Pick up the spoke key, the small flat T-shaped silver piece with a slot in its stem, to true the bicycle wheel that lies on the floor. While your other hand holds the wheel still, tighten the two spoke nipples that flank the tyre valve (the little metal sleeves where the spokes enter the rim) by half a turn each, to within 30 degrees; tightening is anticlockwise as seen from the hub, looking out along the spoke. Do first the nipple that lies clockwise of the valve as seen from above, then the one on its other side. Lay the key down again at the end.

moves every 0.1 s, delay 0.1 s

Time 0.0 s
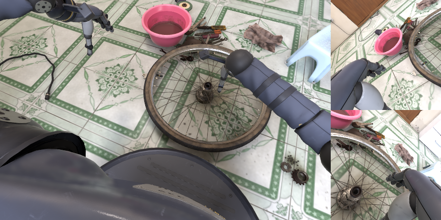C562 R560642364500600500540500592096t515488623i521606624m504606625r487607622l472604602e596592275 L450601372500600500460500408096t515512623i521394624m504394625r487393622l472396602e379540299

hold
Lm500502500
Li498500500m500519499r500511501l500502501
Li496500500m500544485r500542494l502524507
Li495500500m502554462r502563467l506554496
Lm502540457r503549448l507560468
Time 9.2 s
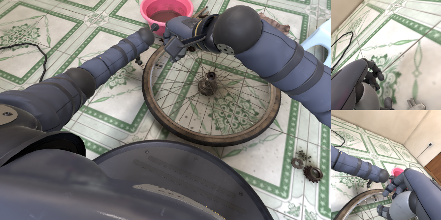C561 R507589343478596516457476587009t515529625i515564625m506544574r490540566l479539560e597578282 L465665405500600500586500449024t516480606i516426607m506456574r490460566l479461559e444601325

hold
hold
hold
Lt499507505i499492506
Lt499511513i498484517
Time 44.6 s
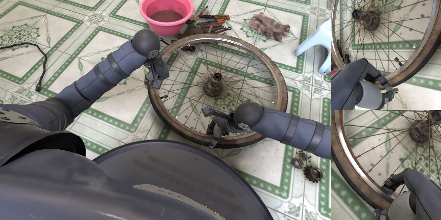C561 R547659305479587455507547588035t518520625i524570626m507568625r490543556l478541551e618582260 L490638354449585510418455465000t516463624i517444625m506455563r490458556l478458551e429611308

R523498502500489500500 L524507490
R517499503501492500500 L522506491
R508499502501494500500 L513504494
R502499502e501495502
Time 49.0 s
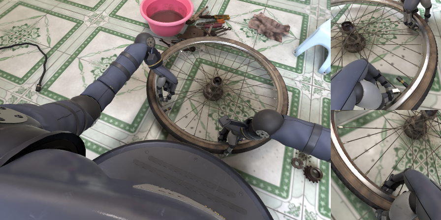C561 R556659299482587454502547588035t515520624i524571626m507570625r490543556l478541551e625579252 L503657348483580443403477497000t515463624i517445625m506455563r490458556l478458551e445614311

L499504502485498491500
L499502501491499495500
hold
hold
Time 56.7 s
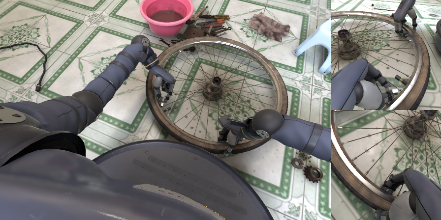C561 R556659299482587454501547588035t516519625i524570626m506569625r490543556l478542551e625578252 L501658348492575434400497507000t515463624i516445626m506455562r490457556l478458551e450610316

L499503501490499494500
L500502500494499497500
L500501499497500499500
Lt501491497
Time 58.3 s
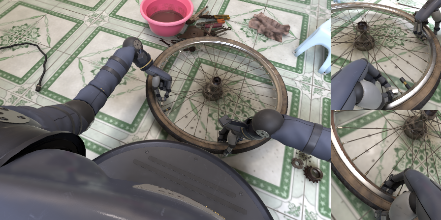C561 R556659299482587454501547588036t515519625i525570626m506569625r490543556l478542551e625578252 L501656349499579438403483480000t515462624i516444626m506455562r490457556l478458551e440615307

L503496495515501508500
L503496495515501507500
L503495495515501507500
L503496494515501508500
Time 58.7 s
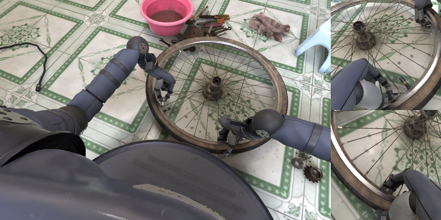C561 R556659299482587454501547588036t515519625i525570626m506569625r490543556l478542551e625578252 L502655348488590458406477476000t515462624i516444626m506455562r490457556l478458551e436617303

L503496495515501508500
L503497495514501508500
L503497495513501507500
L502498497509500504500
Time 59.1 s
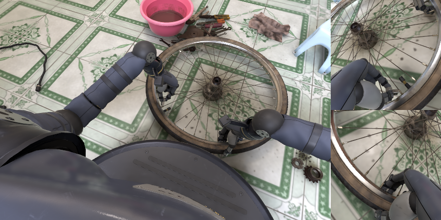C561 R556659299482587454501547588035t515519625i525570626m506569625r490543556l478542551e625578252 L503654346476595480408471472000t515462624i516444626m506455562r490457556l478458551e433617301

hold
hold
L499500501494502500500
L498501502490504500500
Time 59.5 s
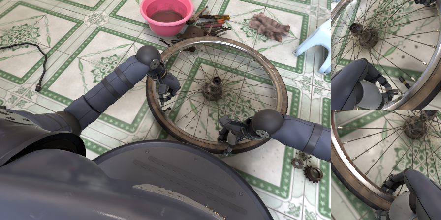C561 R556659299482587454501547588035t515519625i525570626m506569625r490543556l478542551e625578252 L503653346473595487409470469000t515462624i516444626m506455562r490457556l478458551e433618300

L499501502493503500500
L500501500497501500500
L501501498498500499500
L501502498497499498500
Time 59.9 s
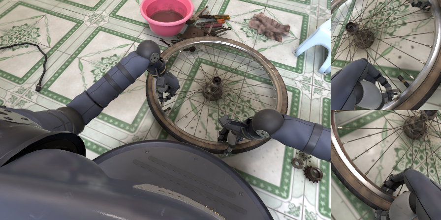C561 R556659299482587454501547588035t515519625i525570626m506569625r490543556l478542551e625578252 L502654346472594479408468476000t515462624i516444626m506455562r490457556l478458551e434617303

L499503500492499496500
L498504503487498493500
L497504505485498491500
Rt503530491i498484495m500486494 L497504504484499491500
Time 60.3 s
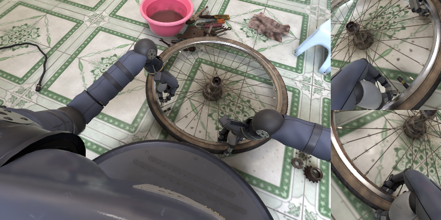C561 R556659299482587454501547588036t515519625i525570626m506569625r490543556l478542551e625578252 L502655346480592465407472478000t514462624i516444626m506455562r490457556l478458551e436616304

Rt504534489i497482494m500484493 L498504504484500491500t504491497i502512495
Rt504537488i497480494m499483493 L498504504484500492500
Rt504539486i497479493m499482492 L498505504484501492500
L499505503484501491500
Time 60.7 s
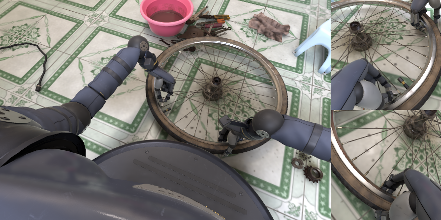C561 R556659299482587453501547588035t515519625i524570626m506569625r490543556l478542551e625578252 L502656347491583446404479484000t515463624i517445625m506455562r490457556l478458551e439615307

L498505503484500491500
L498505502485499491500
L499504501487499493500
L499503500490499495500
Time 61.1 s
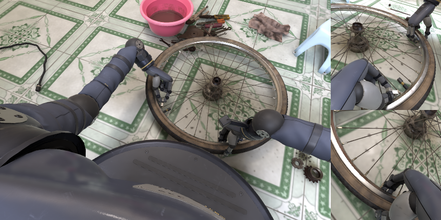C561 R556659299482587453501548588035t515520625i523570626m506569625r490543556l478542551e625578252 L501657348501568427401489488000t515463624i517445625m506455562r490457556l478458551e445613312

L500502500494499496500
L500502499497499498500
hold
hold
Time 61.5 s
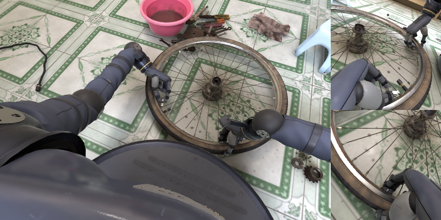C561 R556659299482587453501548588035t515520625i523570626m506569625r490543556l478542551e625578252 L501658348506560420401494488000t515463624i517445625m506455562r490457556l478458551e448611314

L500499501502496503500
L499497503504492506500
L498496502507493506500t504489497i501510497
L499495500508496505500
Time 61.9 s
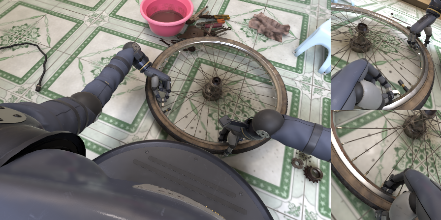C561 R556659299482587453501548588035t515520625i523570626m506569625r490543556l478542551e625578252 L501658349508562422402490482000t516464624i517446625m506455562r490457556l478458551e446613312

Rt505535488i498481494m499483493 L500495499508498505500
Rt504528493i499485496m499487495 L500495499509498505500
L500495498511498506500t500489496i502511496
Rt504530491i499484495m499486494 L501495497512498506500
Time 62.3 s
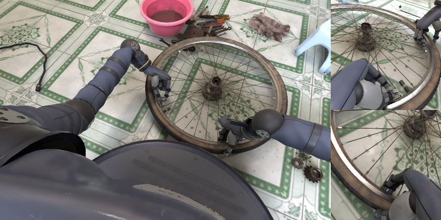C561 R556659299482587453501547588035t515519625i524570626m506569625r490543556l478542551e625578252 L501656349507572431404485476000t517463624i516445626m506455562r490457556l478458551e440615308

Rt504528492i498485496m499487495 L501496498508498503500
L500498499503499501500
Rt503530492i498484496m499486495
Rt504533490i498482495m499484494 L500500500
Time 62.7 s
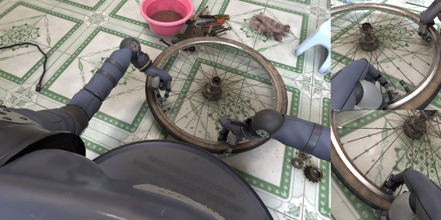C561 R556659299482587454501547588035t515519624i524570626m506569625r490543556l478542551e625578252 L501655348504580440406483471000t517463624i516445626m506455562r490457556l478458551e437616304

Rt505538486i498479493m500482492 L500500500500501499500
Rt505538487 L500501500500507497500
L500501500499512496500
Rt503531491i498483495m499485494 L501501499498511497500
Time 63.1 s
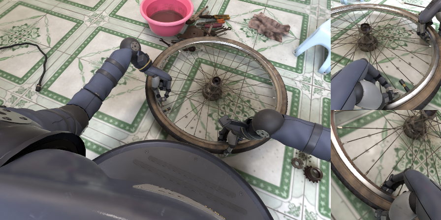C561 R556659299482587454501547588035t516520624i524570626m507569625r490543556l478542551e625578252 L501655348503580440404485475000t517463624i516445626m506455562r490457556l478458551e437616305

Rt503527493i498484496m498487495 L502502498497507498500
L501504500493504497500
L500504501489503495500
Rt503530491i498483495m500486494 L499504501489502494500
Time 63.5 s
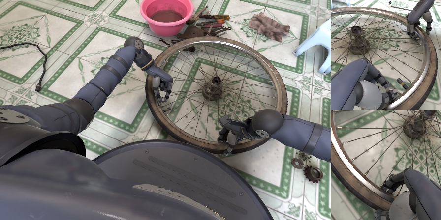C561 R556659299482587454501547588035t516519625i524570626m506569625r490543556l478542551e625578252 L501656348499576435401489488000t516463624i516445626m506455562r490457556l478458551e441614309

Rt504533490i498482495m500484494 L500504501490501494500
Rt504532491m499485494 L500504501490500494500
Rt503528493i498484496m499487495 L499504501490499495500t500489497
L499503500492499496500
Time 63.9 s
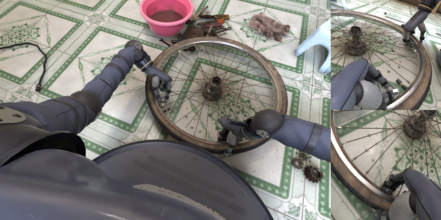C561 R556659299482587454501547588035t516519625i525570626m506569625r490543556l478542551e625578252 L501657348504564423400496491000t516463624i516445626m506455562r490457556l478458551e447612314

L500502500495499497500
L500501500498499498500
hold
hold
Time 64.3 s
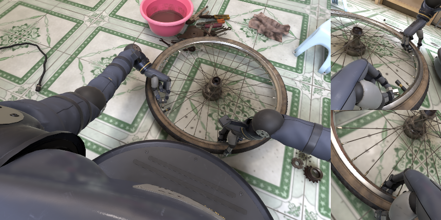C561 R556659299482587454501547588035t516519625i524570626m506569625r490543556l478542551e625578252 L501658348509557418401500490000t516463625i516445626m506455562r490457556l478458551e450610316

Lt500486495i502514494m500500501
L499500500t501476489i504524488r500501501l501500501
Lt503468484i507530482e495497503
Li506531482r499500500
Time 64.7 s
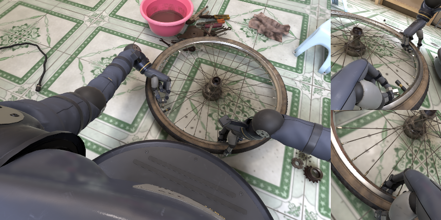C561 R556659299482587454501547588035t516519625i524570626m506569625r490543556l478542551e625578252 L501658348509557418401500490000t516463624i516446625m506455563r490457556l478458551e450610316

L500499500503500504500t503468484e489499500
L500497498509500509500m500500499l500500499
L499496497512498510500
L499496497511496508500
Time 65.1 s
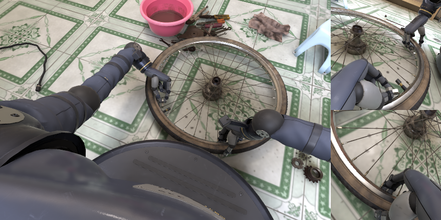C562 R556659299482587454501547588035t516519625i524570626m506569625r490543556l478542551e625579252 L501658348504563422401494490000t515462624i517446625m506455563r489457557l478458551e444610315

L501496496512496507500
L503494495514499508500
L504494493515502508500
Rt504530491i498484495m499486495 L505494493515502509500
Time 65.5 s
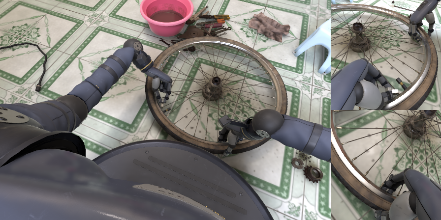C561 R556659299482587454501547588035t515519625i524570626m506569625r490543556l478542551e625578252 L501656346497579438403483484000t513462624i517446625m507455563r489457556l478458551e434613309

Rt505534489i498482494m499485494 L505494493515502509500t507469484i506531482
Rt506538487i497480493m499483493 L505495493516503509500
Rt506539486 L505497493516503509500
L505497493516502509500
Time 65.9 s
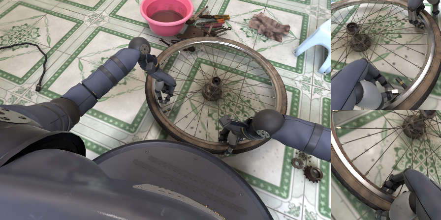C562 R557659299482587453501548588035t515519625i524569626m506569625r490543556l478542551e625578252 L502655345485589456405475482000t513462624i516446625m507455562r489457556l478458551e431613308

Rm500483493 L505497493515502509500
L505498493515503509500
L505499493516503509500
L505499493516502509500
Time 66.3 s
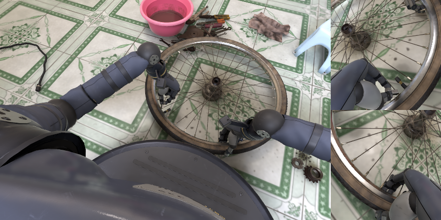C562 R557659298482587453501548588035t514519624i523569626m506569625r490543556l478542551e625578252 L503654343471593479408466478000t513462624i516446625m507455562r489457556l478458551e430612307

L505500493515502509500t508468484i506531483
L505501493515503509500
L505501493516503509500
L505502493516502510500
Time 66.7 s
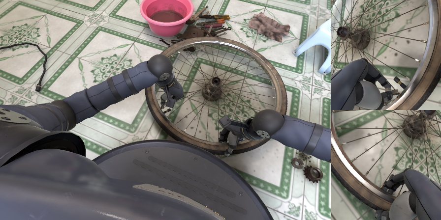C561 R557659298482587453501548588035t514519624i523569626m506569625r490543556l478542551e625578252 L504654341456590505413460471000t513462624i517446625m507455562r489457556l478458551e431613306

L505503493516502510500
L504503493516503510500
L504504493515503510500e512508492
L504504493515502509500t509468484e513509491
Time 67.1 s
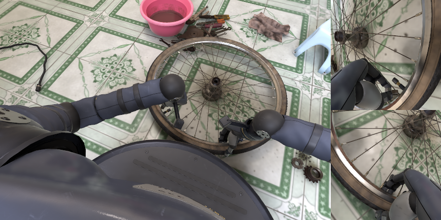C561 R557659298482587453501548588035t514519624i523569626m506569625r490543556l478542551e625578252 L505655340445578528418455463000t513462624i517446625m507455562r489457556l478458551e435616305

L504505493516502510500e512507493
L503506494516503510500
L503506494515502510500
L503507495515502509500
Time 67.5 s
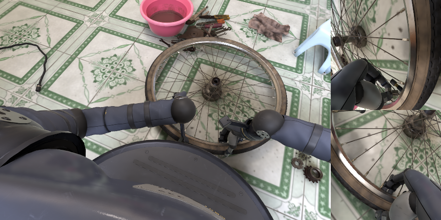C561 R557660298482587453501548588035t514519624i523569626m506569625r490543556l478542551e625579252 L506656339437564544423454456000t513462624i517446625m507455562r489457556l478458551e439618303

L502505496511501507500
Lt510468484i506530483
hold
L501502499
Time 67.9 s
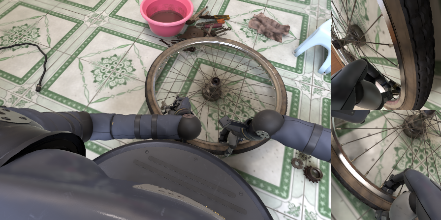C561 R557660298483587453501548588035t514519624i523569626m506569625r490543556l478542551e625579252 L506657338432550554426455450000t513462624i517446625m507455562r489457556l478458551e442619302

hold
hold
hold
hold
L500500500496501500500t510473488i505525487r500499499
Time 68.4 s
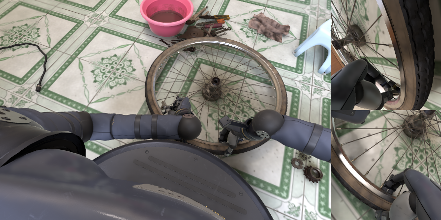C561 R557660298483587453501548588035t514519624i523569626m506569625r490543556l478542551e625579252 L506657338432550554426455450000t514462624i516446625m507455562r489457556l478458551e442619302

L499498501491501499500t510477490i504521490
L498496502489501499500t509480492i503518492
L498497503489501499500t509482493i503516493
L498498503489500498500t506485495
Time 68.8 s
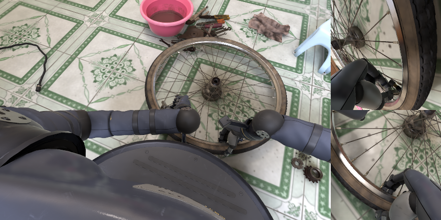C561 R557660298482587453501548588035t514519624i523569626m506569625r490543556l478542551e625579252 L506656338434556550425451456000t516462624i519445626m507455562r490457556l478458551e441618303

L498499503490499498500t503486495i498516493
L499499504490499497500i500514494
L499498504491499497500t503486495i500512495
L499498503494499498500
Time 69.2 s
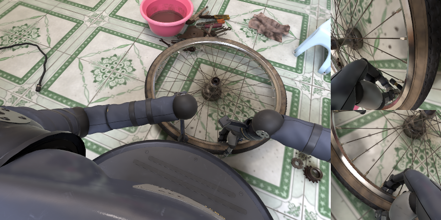C561 R556660299482587453501547588035t515519624i523570626m506569625r490543556l478542551e625579252 L505655339436566540423448463000t518463624i518446625m507455562r490457556l478458551e440617304

Lt504487496i501511496
L500500500
hold
L500500501499500500500t502489497i501510497
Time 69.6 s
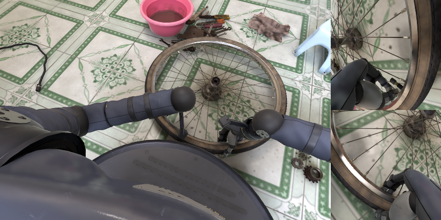C561 R556659299482587453501547588035t515520624i523570626m506569625r490543556l478542551e625579252 L505655339437569536423447465000t518463624i516445625m507455562r490457556l478458551e439617305

L499500504495498498500t501491497i501508497
L498500506490496496500t500493498i501507498m500500501
L497500507487494494500i501506498r500501501l501500501
L497500506486492494500t501494498i501505498m500500502r500501502l501501502
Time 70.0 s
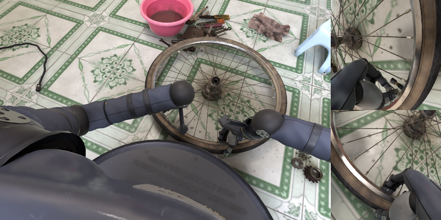C561 R556659299482587454501547588035t515520624i523570626m506569625r490543556l478542551e625579252 L505655341439575526422447468000t517463625i516445626m507455563r490457556l478458551e439616305

L496501506486491495500m500500503r500501502
L496502506486490495500t500495498i500505498m500501503r500501502l500501502
L497502505486490494500r500501502
L497502505486490494500t499495499i500504499m500500502l500500502
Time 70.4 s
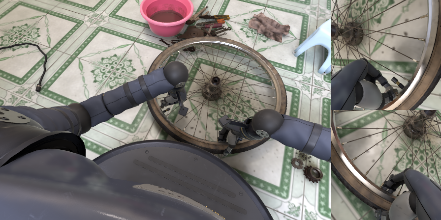C561 R556659299482587454501547588035t516520624i523570626m506569625r490543556l478542551e625579252 L504655342443582504421447469000t517463624i516445625m507456566r490458558l478459553e440616306

Rt506537487i498478493m499481492 L496502505486490494500r500500501
L496501505486491494500t499496499r500500501l501500501
L497501505486491495500m500500501
L497501506486490495500
